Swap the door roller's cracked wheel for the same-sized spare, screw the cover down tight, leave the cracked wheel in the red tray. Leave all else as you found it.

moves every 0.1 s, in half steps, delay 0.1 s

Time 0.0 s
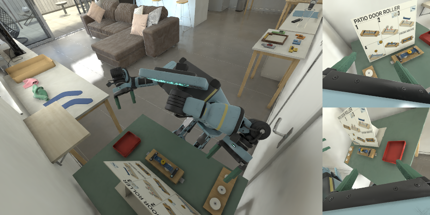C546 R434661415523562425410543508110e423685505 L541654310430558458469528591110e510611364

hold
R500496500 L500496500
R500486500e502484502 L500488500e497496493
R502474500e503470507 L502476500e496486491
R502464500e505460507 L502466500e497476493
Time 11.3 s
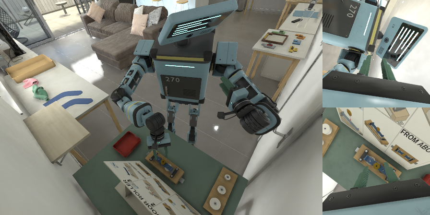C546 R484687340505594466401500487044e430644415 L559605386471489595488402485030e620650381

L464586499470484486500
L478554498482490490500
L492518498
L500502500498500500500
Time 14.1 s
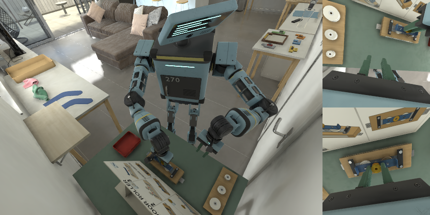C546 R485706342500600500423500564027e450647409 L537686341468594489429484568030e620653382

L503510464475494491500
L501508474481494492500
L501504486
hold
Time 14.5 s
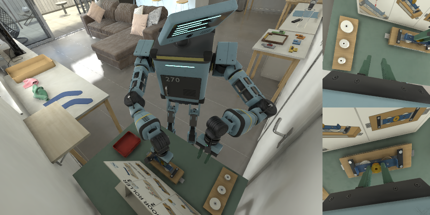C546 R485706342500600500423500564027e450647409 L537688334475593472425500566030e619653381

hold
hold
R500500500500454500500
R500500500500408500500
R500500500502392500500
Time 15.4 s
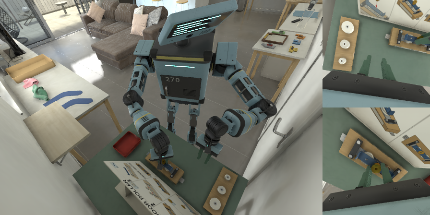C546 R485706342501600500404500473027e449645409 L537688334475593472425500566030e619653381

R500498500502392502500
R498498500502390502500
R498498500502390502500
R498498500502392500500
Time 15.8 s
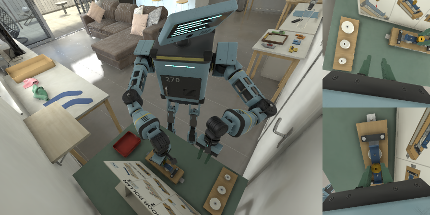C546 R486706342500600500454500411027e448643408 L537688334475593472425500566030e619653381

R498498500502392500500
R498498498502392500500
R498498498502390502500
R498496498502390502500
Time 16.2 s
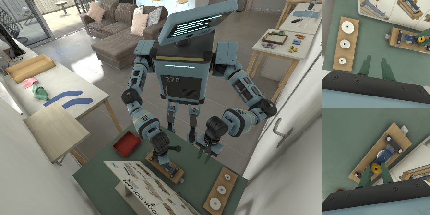C546 R486706342501600500534500406027e448641408 L537688334475593472425500566030e619653381

R498496498502392502500
R498496498502392502500e504500501
R498496498502390502500
R498496498502390502500 L500502500
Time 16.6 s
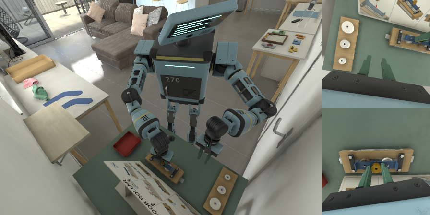C546 R486706342500600500592500461027e448641408 L537688334475593472425500566030e619653381

R498496498502400502500
R498496498502438502500
hold
R498496498500496502500
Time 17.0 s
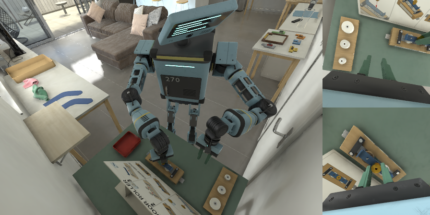C546 R486706342501600500596499528027e448640408 L537688334475593472425500566030e619653381

hold
hold
R498496498500502502510
R498496498500502502509
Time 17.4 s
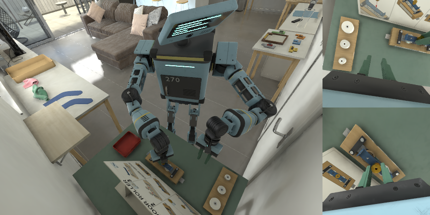C546 R486706342501600501595499530027e448640408 L537688334475593472425500566030e619653381

hold
hold
R500500502500508500500
R500500500498544500500
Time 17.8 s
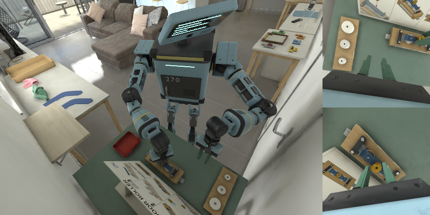C546 R485705342500600500596500529036e448639408 L537688334475593472425500566030e619653381

R500502500498584500500
R502502500498602500500
R500500500498606500500
R500500500498606500500
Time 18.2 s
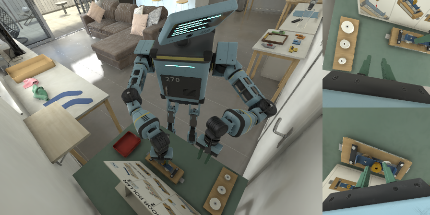C546 R485705342500600500597500477036e448640408 L537688334475593472425500566030e619653381

R500502500498606498500
R500500500498608498500
R500500500498608500500
R500500500498606500500
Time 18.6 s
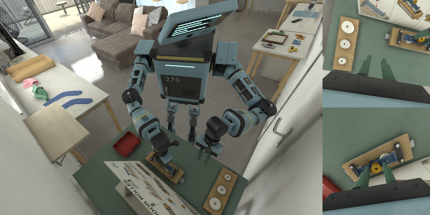C546 R485706342500600500551500414036e448641408 L537688334475593472425500566030e619653381

R502502500498606500500
R500500500498606500500
R500500500498606500500
R500500500498606500500e504514503
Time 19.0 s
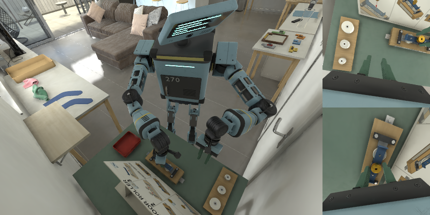C546 R486706342500600500474500404036e448642408 L537688334475593472425500566030e619653381

R500502500498606498500
R500502500498606498500
R500500500500606500500
R500500500500604500500
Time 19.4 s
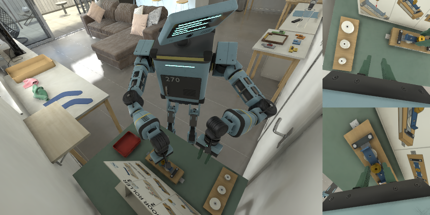C546 R485706342500600500412500453036e449645409 L537688334475593472425500566030e619653381

R500500498498604500500
R500502500498606500500
R502502500498606500500
R502502500498606500500
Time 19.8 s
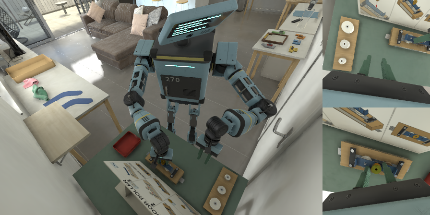C546 R485706342500600500405500530036e450646409 L537688334475593472425500566030e619653381

R502500500498606500500
R500500500500606500500
R500500500500606500500
R500500500498606500500
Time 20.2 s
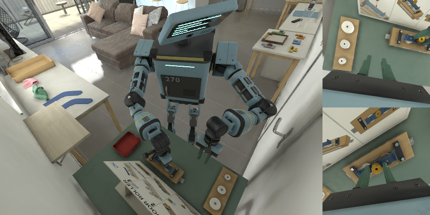C546 R485706342500600500455500589036e450648409 L537688334475593472425500566030e619653381

R500502500498606500500
R500502500498606500500e507518504
R500500500498598500500
R500500500500562500500
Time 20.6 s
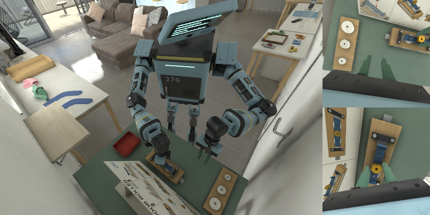C546 R485706342500600500533500594036e452651410 L537688334475593472425500566030e619653381

hold
hold
R500502502500500500464
hold
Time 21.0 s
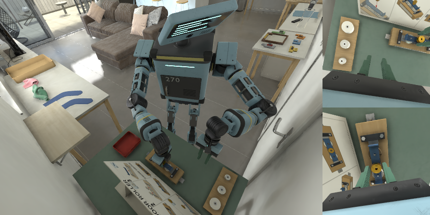C546 R485706342500600500558500582036e452652410 L537688334475593472425500566030e619653381

R500500500
hold
R500500500500492500500
R500500500500454500500
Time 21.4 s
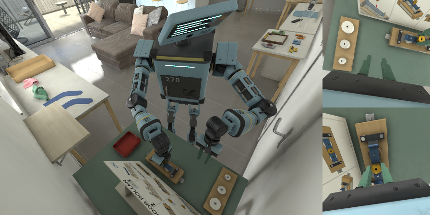C546 R485707342500600500558500581027e452652410 L537688334475593472425500566030e619653381

R500500500502414500500
R500500500502398500500
R500500500502394500500
R498500500502392500500
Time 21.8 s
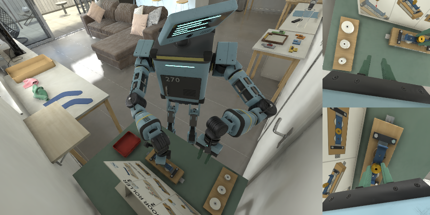C546 R485707342500600500509500600027e451650410 L537688334475593472425500566030e619653381

R498500498502392500500
R498498498502394502500
R498498498502394502500
R498498498502392502500
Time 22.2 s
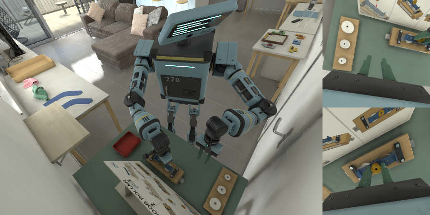C546 R485706342500600500434500575027e450648409 L537688334475593472425500566030e619653381

R498498498502392502500
R498498498502394502500
R498498498502394502500
R500498498502394502500
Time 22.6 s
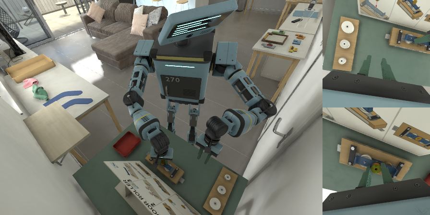C546 R485706342501600500400501504026e449646409 L537688334475593472425500566030e619653381

R500498498500394502500
R500498498500394502500
R500498498500394502500
R500498498500392502500
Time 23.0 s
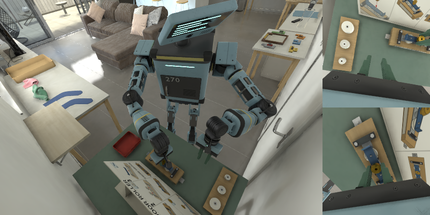C546 R485706342500600501428501431026e448644408 L537688334475593472425500566030e619653381

R500498498502394502500
R500498498502394500500
R500498498502392500500
R500498498502394500500e502500500
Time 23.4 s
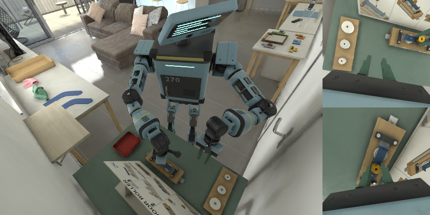C546 R485706342500600500500500400026e448642408 L537688334475593472425500566030e619653381

R500498498502394500500
R500498500502392500500
R500498500502394502500
R500498500502394502500
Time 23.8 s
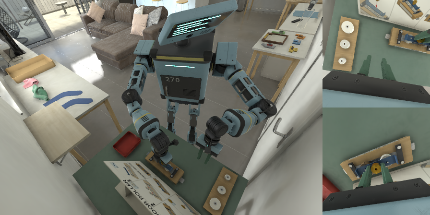C546 R485706342501600500573499431026e448641408 L537688334475593472425500566030e619653381

R500496500504392503500
R500496500504392503500
R500496500502400502500
R498496500500438502500
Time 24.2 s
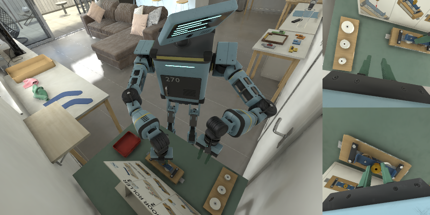C546 R486706342501600500600499505026e448640408 L537688334475593472425500566030e619653381

hold
hold
R498496500500500502500
hold
R498496500500500502510
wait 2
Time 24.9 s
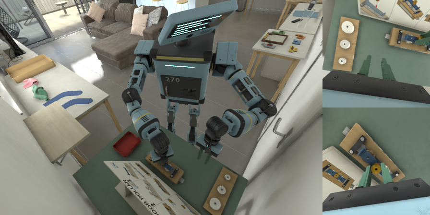C546 R486706342501600500595499532026e448640408 L537688334475593472425500566030e619653381

hold
hold
hold
hold
hold
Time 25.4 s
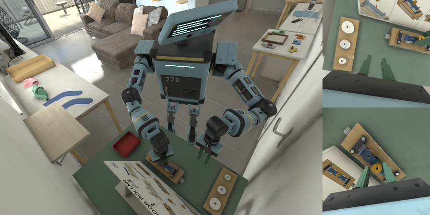C546 R485705342500600500595500532036e448639408 L537688334475593472425500566030e619653381

R502502500500508500500
R502502500500546500500
R500500500498584500500
R500500500498602500500
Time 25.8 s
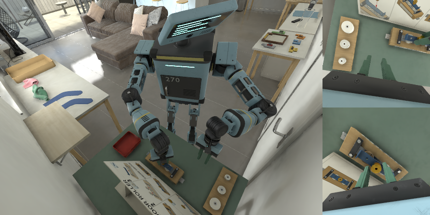C546 R486706342500600500600500509036e448639408 L537688334475593472425500566030e619653381

R500500502498606500500
R500502502498608500500
R500500500498606500500
R500500500498606498500
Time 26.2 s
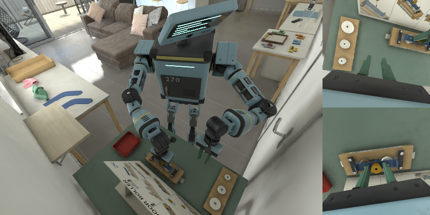C546 R485706342500600500576500435036e448640408 L537688334475593472425500566030e619653381

R500500500498608498500
R498502500498608500500e504512503
R500500498498606500500
R502500500498606500500
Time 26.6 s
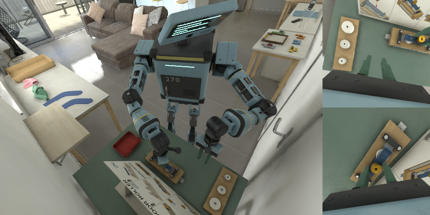C546 R485706342500600500506500400036e448642408 L537688334475593472425500566030e619653381

R502500500498606500500
R500500500498606500500
R500500500498608498500
R500500500498606498500
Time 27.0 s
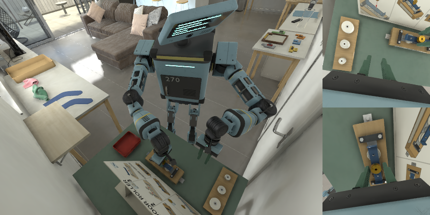C546 R485706342500600500431500427036e449643408 L537688334475593472425500566030e619653381

R500500500498606500500
R500500500500606500500
R502500500500606500500
R500500500498606500500
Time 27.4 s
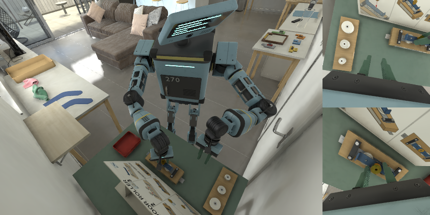C546 R485706342500600501400500499036e449645409 L537688334475593472425500566030e619653381

R500500500498606500500e503516505
R500500500498606500500
R502502500498606500500
R500500500498606500500
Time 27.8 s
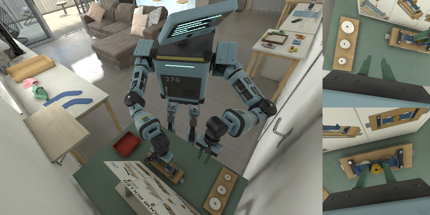C546 R485706342500600500430500571036e450648409 L537688334475593472425500566030e619653381

R500500500500608500500
R500500500500608500500
R500500500498606500500
R500502500498606500500
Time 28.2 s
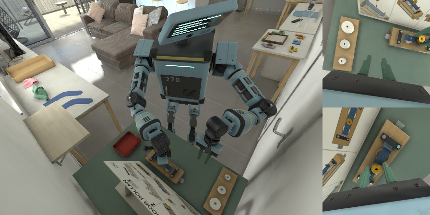C546 R485706342500600500503500600036e451649410 L537688334475593472425500566030e619653381

R500502500498598500500
R500500500500560500500
R500498500500522500500
hold
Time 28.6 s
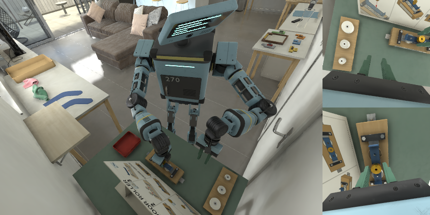C546 R485707342500600500557500582036e452651410 L537688334475593472425500566030e619653381

R500500500500500500463
hold
hold
hold
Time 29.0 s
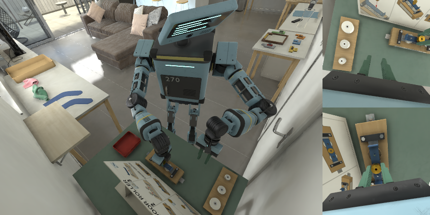C546 R485707342500600500558500582026e452651410 L537688334475593472425500566030e619653381

R500500500500492500500
R500500500500454500500
R500500500500414500500
R500500500502396500500
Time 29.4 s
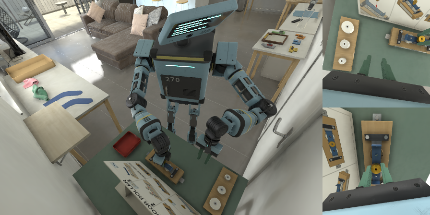C546 R485706342500600500537500593025e452651410 L537688334475593472425500566030e619653381

R500500500502394500500
R500500500502392500500
R498500498502394500500
R498500498502394502500
